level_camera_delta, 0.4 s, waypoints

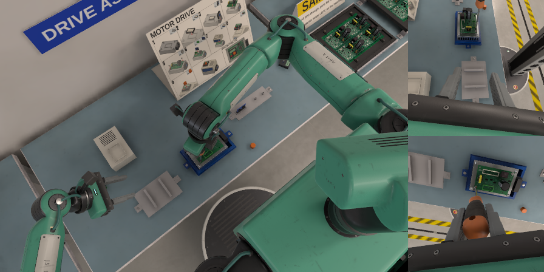R -5 849 273, -1 100 0, 51 1 86, 32. L -222 840 146, 65 68 34, 46 1 -89, 48. Base. Camera 1064, 1 94 34, 100 -1 0

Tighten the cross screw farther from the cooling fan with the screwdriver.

R499500499502396501480 L500500500 B500500500
